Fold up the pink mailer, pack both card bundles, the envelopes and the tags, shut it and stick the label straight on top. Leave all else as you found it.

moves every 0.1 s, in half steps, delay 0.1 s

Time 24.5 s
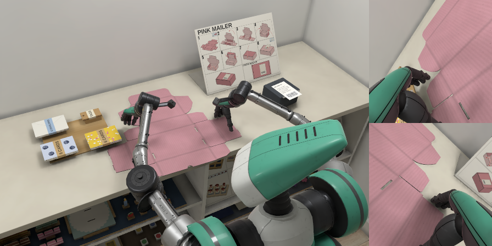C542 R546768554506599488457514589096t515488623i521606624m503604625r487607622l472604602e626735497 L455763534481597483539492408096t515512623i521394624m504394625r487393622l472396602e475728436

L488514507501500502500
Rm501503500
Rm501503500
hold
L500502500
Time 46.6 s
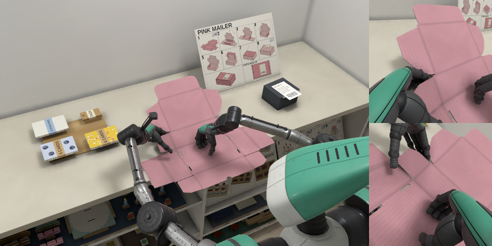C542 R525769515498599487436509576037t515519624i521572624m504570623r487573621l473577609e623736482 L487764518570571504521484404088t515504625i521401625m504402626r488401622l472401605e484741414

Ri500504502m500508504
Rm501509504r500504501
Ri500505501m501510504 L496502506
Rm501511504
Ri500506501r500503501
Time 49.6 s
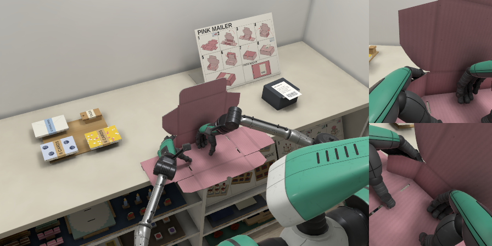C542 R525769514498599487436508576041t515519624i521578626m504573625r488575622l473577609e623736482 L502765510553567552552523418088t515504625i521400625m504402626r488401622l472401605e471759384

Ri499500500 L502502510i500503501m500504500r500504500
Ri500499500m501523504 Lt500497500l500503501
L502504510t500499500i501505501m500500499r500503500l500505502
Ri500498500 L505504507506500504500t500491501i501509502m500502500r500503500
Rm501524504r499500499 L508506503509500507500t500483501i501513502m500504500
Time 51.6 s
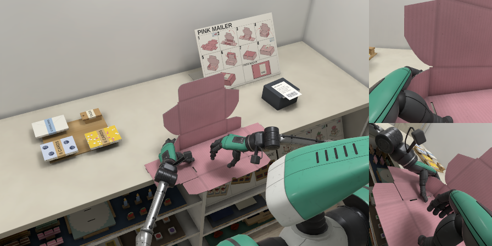C542 R539760490471595510412470536051t515514624i521579626m504580626r488580622l472582609e656740480 L503769510552563557551530420076t530500624i521411626m504407625r488406622l473408608e472762382

R523516452508470520500 Lt469515494i500498500
R513530462506470521500 Lt467514494i500498500
R504540472503470523500 Lt479503499i500501500m500501500r500504500l499501500
R493550483502472525500 Lt485496501i500504500m500502500r500506500l499503501
R484554492501478528500 Lt486495501
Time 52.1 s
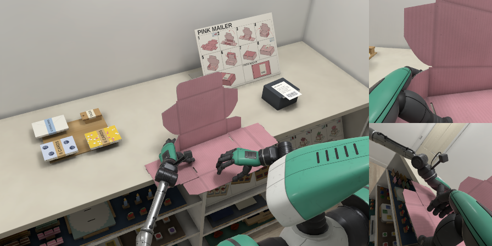C542 R543766479451587505414450509051t515514624i521579626m504580626r488580622l472582609e671745473 L503769510552563557552530420076t529499624i520409626m504407625r488409622l473411609e472762382

R469540504500492522500 Lt485497501m500502500r500504500l499500500
R458518513501506513500 Lt484499501i500502500
R458490513500512506500 Lt484501501
R467468514499514503500 Li501501500
R475452519498518496500t497504500 Lt483503500
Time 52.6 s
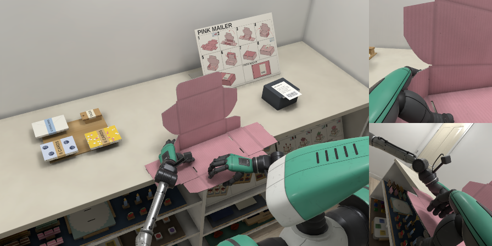C542 R534770479439579506421439507054t517510624i521579626m504580626r488580622l472582609e667753472 L503770510552564557551531419071t532495625i520409625m504410625r488413622l474413610e472762381

R479446524498524490500t497506500e460500518 Lm500499500
R480448530497532486500t496507500 Lt483504500i501502500e503504501
R478456537496534484500t497508500
R479464543495534483500t497508500 Lt483505500
R478472548494534481500
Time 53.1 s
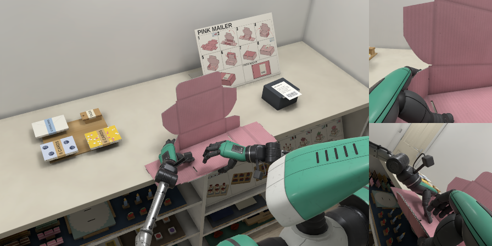C542 R530758486450585517420447529053t515512624i521579626m504580626r488580622l472582609e656755476 L503770510552564557551531420072t533495624i521409625m504409625r488413621l474413610e472762381

R476478553492536481500t498508500
R475484556491536482500
R476494557490534480500t498510499
R478504557490532480500t498511499 Li500501500
R486514545489528485500
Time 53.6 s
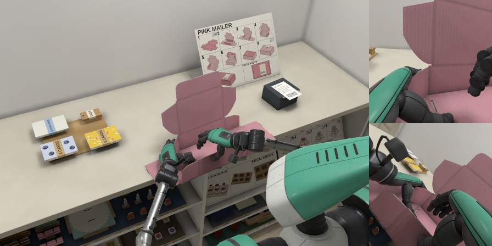C542 R525755499471593521426464557052t515513625i521579626m504580626r488580622l472582609e638750480 L503770510551563558551531420072t533495624i520408625m504409625r488413621l474413610e472762381

R503518529492526490500t497506499i500503500m500503500r500503500l500504500e476486504
R538514502494528491500t497497500i500509500m500509500r500509500l500509499
R572512481495528493500t497492500i500509500m500509500r500509500l500509499
R590522483494524496500t498490500
R595532500494518496500t499492499l500501500
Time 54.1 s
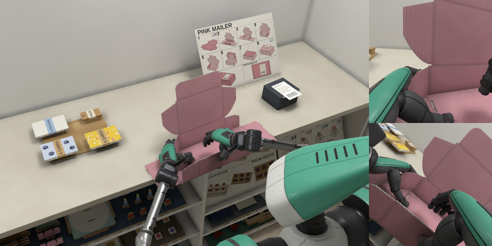C542 R534758500483596520440474576063t514510625i521588626m504588626r488589622l472592608e635747481 L503770510551563558551531420072t533495624i520408625m504409625r488413621l474413610e472762381

R596532519493514494500
R596528534493512494500t502497500e586498484
R593522548494512496500e586490482
R589514559494512496500e578488479
R589508565494514496500e568486477
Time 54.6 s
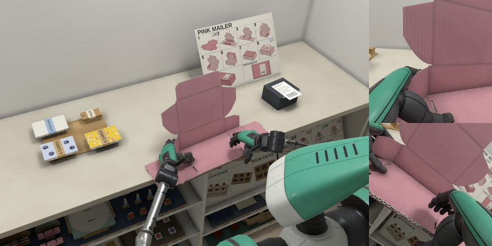C542 R559764507488598518450479584070t514504624i521589626m504589626r488590622l472591608e657749478 L503770510551563558551531420072t533495624i520408625m504409625r488413621l474413610e472762381

R581504562496514495500
R551504540
R518504517
hold
hold
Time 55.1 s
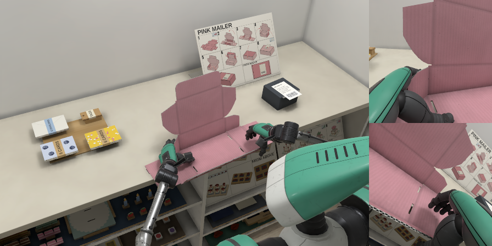C542 R573765517492598516455482588070t515504624i521589626m504589626r488590622l472591608e669746473 L503770510551564558551531420072t533495624i520408625m504409625r488413621l474413610e472762381

hold
hold
R497504503498502501500
hold
hold
R500504504
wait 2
R497500499499498498500
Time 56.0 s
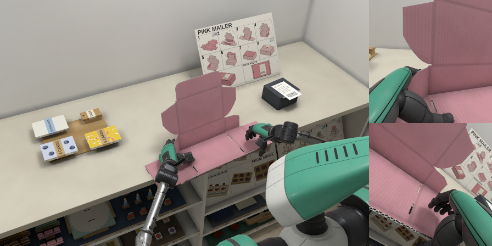C542 R573765517492598516456482588070t515504624i521589626m504589626r488590622l472591608e669747473 L503770510551564558551531420072t533495624i520408625m504409625r488413621l474413610e472762381

R493494483499494498500t500501500
R486486465500490500500t500503500i500499500m500497500r500498500l500497501
R473484461497492499500t500506500i500497500m500495500r500496500l500495501
R462488466495496498500r500496500l500495500
R453492469494498496500t500505500i500497500m500495500r500495500l500496500
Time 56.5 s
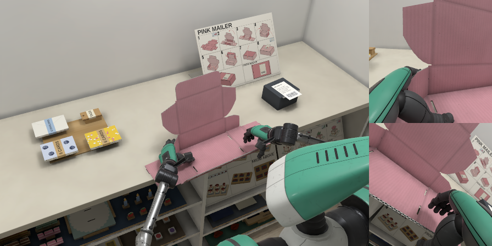C542 R569762510492599514451484586064t515508624i521587626m504585626r488587622l472587610e667746474 L503770510551564558551531420072t533495624i520408625m504409625r488413621l474413610e472762381

R449494471494500496500t500505500i500497500m500495500r500495500l500496500
R446494474494500496500t500505500i500497500m500495500r500495500l500495500e442494522
R447496476494500496500t500504500i500496500m500495500r500495500
R446496474495500498500t500504500i500496500m500494500r500495500l500496500
R446498474495500498500t500504500i500496500m500494500r500495500l500495500
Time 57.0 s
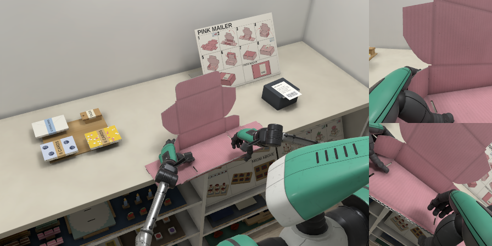C542 R556760502495599509450490586051t515515624i521582626m504578626r488579622l472580609e652746480 L503770510551564558551531420072t533495624i520408625m504409625r488413621l474413610e472762381

R445498477495500498500t500504500i500495500m500494500r500495500l500495500
R446500479494500496500t500504500i500494500m500494500r500494500l500495500
R449500482495500498500t500504500i500494500m500494500r500494500l500495500
R452500483495500498500t500504500i500494500m500494500r500494500l500495500
R457500490495500498500t500499500i500493500m500494500r500494500l500495500
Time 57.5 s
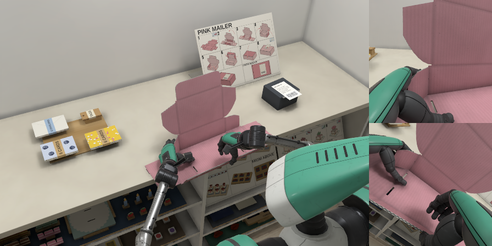C542 R542759495497600504450495587037t515519624i521574626m504568626r488570622l472572609e636745482 L503770510551564558551531420072t533495624i520408625m504409625r488413621l474413610e472762381

R463500494495500498500i500493500m500494500r500494500l500495500
R470502499495500498500i500493500m500494500r500494500l500495500
R477502503495500498500i500493500m500494500r500494500l500495500e478488500
R486502503i500493500m500494500r500494500l500494500
Ri500493500m500494500r500494500l500494500 L500528504t488506501
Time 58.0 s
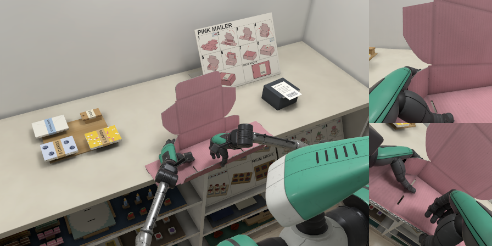C542 R535759493500600500450500587029t514517624i521563626m504559626r488561622l472564609e626743481 L503770510551564558551531420072t533495624i520408625m504409625r488413621l474413610e472762381

Ri500493499m500494499r500494500l501494500 L502520504495498504500t488507501i501500501m500498500r499498500l499498499
Ri500493499m500495499r500494499l501494500 L503510503493496503500t488509501i501496501m500495500r499492500l499496499
Ri500494500r500495499l500494500 L505500502492494501500t488510500i501495501m500494500r499489500l498489496
Ri500495500 L509490501493494499500t487511499i501496500m500495500r500491500l498489496
R498500501t501512499i499498499r500496500l500495500 L509482501494494500500t487511499i501498500l499492497
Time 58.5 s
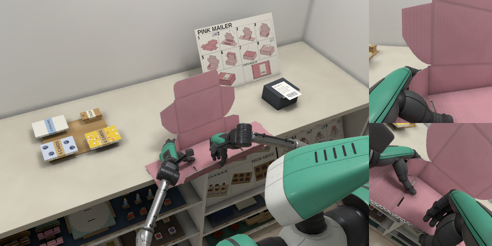C542 R534759494500600500450500587020t514517624i521553626m504551625r488552621l472554609e626743482 L503769510551566556554526420081t529499625i520402626m504403625r487404622l473406607e472762382

R492500501500502500500t502522496i499495496m501497498 L504478500494496500500t486508498
R484500502500504500500t503530492i499491494m501494497 L492484507496502502500t485504498
R476500504500508500500t503526491i499491495r500499500 L480496515500508500500t493500499r500501500l500501500
R472500505500510500500t503521493i499490497m500493498r500498500l500498500 L476502516500510500500t499493502i500504501m500502500r500505500l500503502
R470500506500508500500 L476504514501510502500t501492502
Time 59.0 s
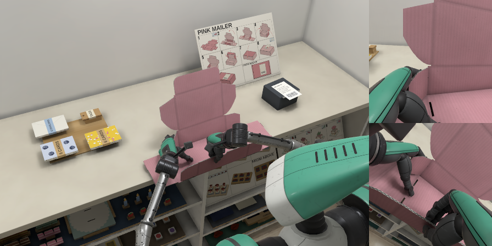C542 R530759494500600500454500589000t515534622i520547622m504548623r488549622l472550609e622742481 L502765512552567552553522418092t514508624i521400625m504402625r488402622l473404607e472760385

R474500506500508500500t503520493i500487495m501491497 L477500514501508502500i500504501r500504500l499501501
R480500504502506499500t503523491i501486494 L482500509501506502500
R490500502502504499500t503524491i500486494 L491500506t500499500
L498500501t500504499i501499499m500498500r500494500l500495498
R500502500
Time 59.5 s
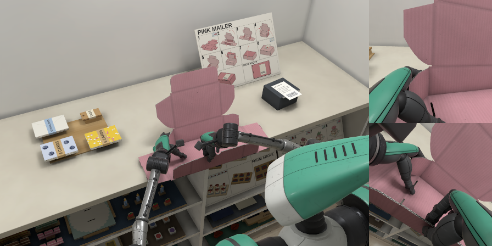C542 R525759495500600500459500591000t515533623i520545624m506545625r488547622l472549610e616741480 L498766514555568549548523415082t515500625i520403626m504404625r488407622l472407608e471757387

hold
Lr500499500
hold
R500500500 L504502500
R500498500 L509502501i500500501
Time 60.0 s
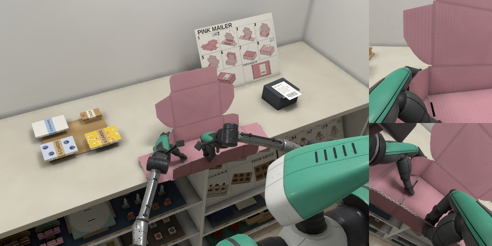C542 R525759495500600500459500591000t515532623i521544624m506545624r488547622l472549610e616741480 L498765514554568550548523416088t515504625i521401625m504402625r488401622l472401605e471758387

L511502500500502500500
R498496501 L513502499
Rt503526490i498488494 L514502497505500502500i501503501
R497498499500498500500 L514502492510500504500i501504501
L513504490511500506500i501504501
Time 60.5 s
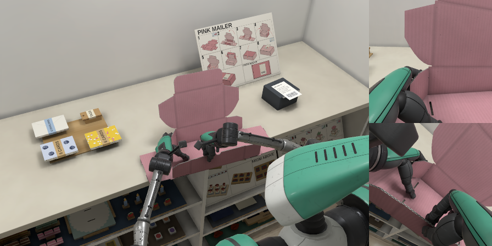C542 R525759496500600500459500591000t515532623i521545624m506545624r488547622l472549610e616741480 L500766514554567551548525416088t516504625i521399625m504402625r488401622l472401605e472758387

L511512491510500504500t499501499i501504500
L509522494508502503500t498502499i501504500
L504532498t496503499i501504500
L501542502t494505499e502508495
R499502503 L503548503t490506499i501505501
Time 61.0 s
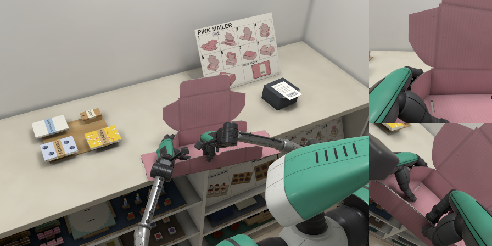C542 R525758495500600500458500591000t516533623i522545624m506544624r488547622l472549610e615741480 L501767513554564555547531417085t523501625i521401625m504402625r488401622l472401605e472760384

L504546505t487507499
L507542506t486509499
Lt483511498
Lt480512497i500504501
Lt477512497i500504502
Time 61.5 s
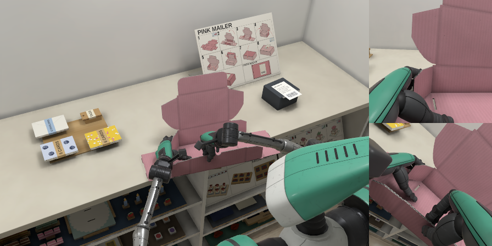C542 R525758495500600500458500591000t516533623i522545624m506544624r488547622l472549610e615741480 L500769512555564554547530417083t530500625i521402625m504402625r488401622l472401605e471760384

Lt475513496
Lt472513495
Lt470514494
Lt469514494
Ri497486493m499495497 Lt468514494
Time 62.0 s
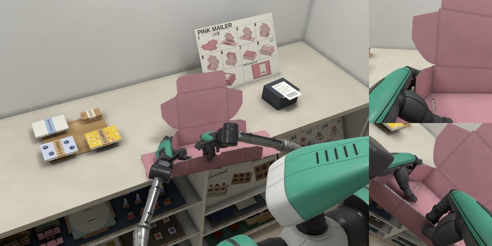C542 R525758495500600500458500591000t516533623i522545624m506544624r488547622l472549610e615741480 L500768513555563554548530417085t528502625i520401626m504402625r488401622l472401605e471760384

Lt467514493i502505501
Rt501516495i498491496m499497498 Lt467515492i502505500
Rt500504499i500498499m500499499 Lt467516492i503505500
Rt500499500i500501500m501501500r500501500l500501500 Lt463515490
Rm501502500r500502500l500502500 Lt462515490i503504501
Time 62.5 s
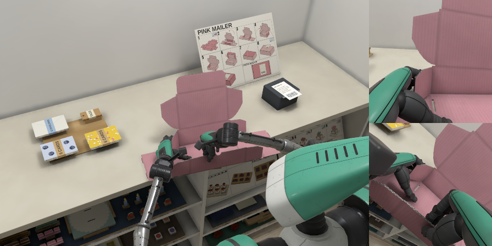C542 R525758495500600500458500591000t516531624i521545624m505544624r488547621l472549610e615741480 L500768513555563554548529417085t527502625i520402625m504402625r488401622l472401605e472760384

Rt500500499i500503501m501503500r500503500l500503500 L509542501502500510500
Rt500500499i501505501m501503500r500503500l500503500 Lt462515489i503504501
Rt500496499i501511501m501510501r500510500l500507500
Rt499490500i501521502m500517502r500515501l498517501 L507542501t462516489
Rt499484500i500523501m499519501r500517501l500521500 Li504504501
